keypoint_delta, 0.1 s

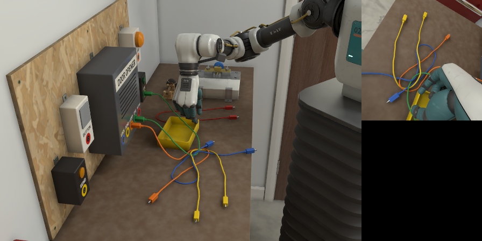R 41 581 1068, 23 93 28, -33 35 -88, 12, tips 15 28 124, 15 66 125, 6 43 74, -10 40 66, -21 39 60. Base. Camera 700, -1 49 87, 100 2 0

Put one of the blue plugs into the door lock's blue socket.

R500500499500500499500500499t500500500i500500499m500500500r500500500l500500500 B487480508
